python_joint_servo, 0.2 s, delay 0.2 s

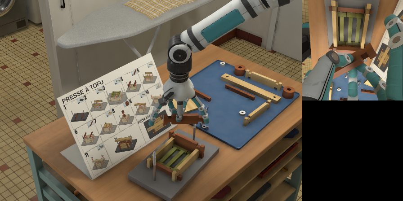R joints -32 48 79 0 53 85, 595 342 195, -1 -1 -100, 61 -79 0, 8, tips 0 -11 145, 89 -29 145, 7 11 145, -7 11 145, -89 -29 145. Torso joints 888. Base. Camera 15 1333 1086, 46 -67 -59, -82 -57 -1
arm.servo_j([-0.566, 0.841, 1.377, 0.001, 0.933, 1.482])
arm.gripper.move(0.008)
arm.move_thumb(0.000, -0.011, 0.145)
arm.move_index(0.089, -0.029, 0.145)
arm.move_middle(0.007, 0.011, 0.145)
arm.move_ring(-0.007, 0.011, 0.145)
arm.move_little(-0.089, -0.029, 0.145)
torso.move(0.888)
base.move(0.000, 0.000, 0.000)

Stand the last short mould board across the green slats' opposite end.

arm.servo_j([-0.654, 1.048, 1.072, 0.003, 1.021, 2.182])
arm.gripper.move(0.000)
arm.move_thumb(0.000, 0.008, 0.131)
arm.move_middle(-0.001, -0.006, 0.134)
arm.move_ring(0.000, -0.004, 0.135)
